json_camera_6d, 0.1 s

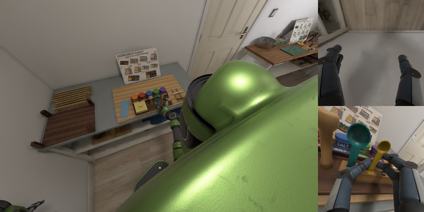R 23 -52 950, -13 -77 63, 87 -40 -30, 14, tips 0 -7 143, 12 31 147, -12 17 147. L -641 594 545, -14 54 83, 25 83 -50, 126, tips 0 75 145, 12 -74 147, -12 -74 147. Base. Head -45 55. Camera 830, 0 -57 -82
{"right": {"position": [0.023, -0.052, 0.950], "rotation": [-0.483, -0.504, -0.716, 0.866, -0.398, -0.304], "gripper": 0.014, "thumb": [0.000, -0.007, 0.143], "index": [0.012, 0.031, 0.147], "middle": [-0.012, 0.017, 0.147]}, "left": {"position": [-0.641, 0.594, 0.545], "rotation": [0.958, -0.138, 0.251, 0.251, 0.827, -0.503], "gripper": 0.126, "thumb": [0.000, 0.075, 0.145], "index": [0.012, -0.074, 0.147], "middle": [-0.012, -0.074, 0.147]}, "base": [0.000, 0.000, 0.000], "head": [-0.780, 0.964]}

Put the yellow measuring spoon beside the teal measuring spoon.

{"right": {"position": [0.024, -0.052, 0.950], "rotation": [-0.484, -0.504, -0.716, 0.865, -0.399, -0.304], "gripper": 0.027, "thumb": [0.000, -0.016, 0.143], "index": [0.012, 0.042, 0.147], "middle": [-0.012, 0.019, 0.146]}, "left": {"position": [-0.641, 0.594, 0.545], "rotation": [0.958, -0.138, 0.251, 0.251, 0.827, -0.503], "gripper": 0.126, "thumb": [0.000, 0.075, 0.145], "index": [0.012, -0.074, 0.147], "middle": [-0.012, -0.074, 0.147]}, "base": [0.000, 0.000, 0.000], "head": [-0.780, 0.964]}
